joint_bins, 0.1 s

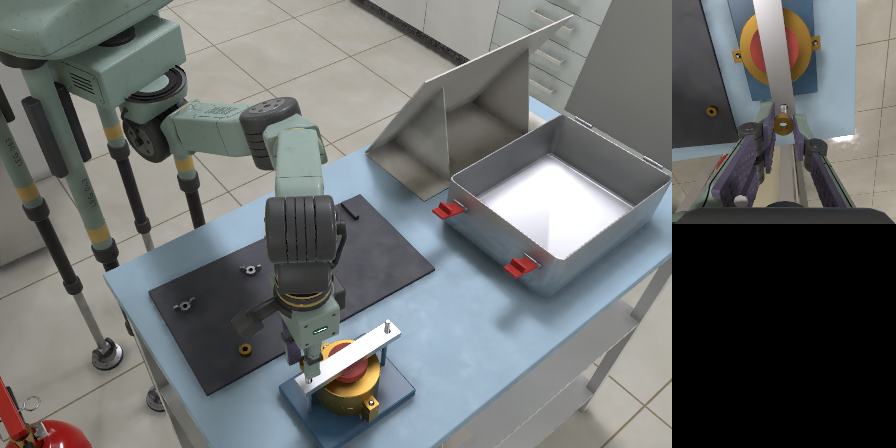R joints 2 114 84 48 76 110 67, 775 -301 169, 0 0 -100, 86 -51 0, 18. Torso joints 573. Base. Camera 1025 -643 862, -36 59 -72, 85 53 1

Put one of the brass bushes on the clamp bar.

128 128 128 129 128 128 128 27 128 128 128 128
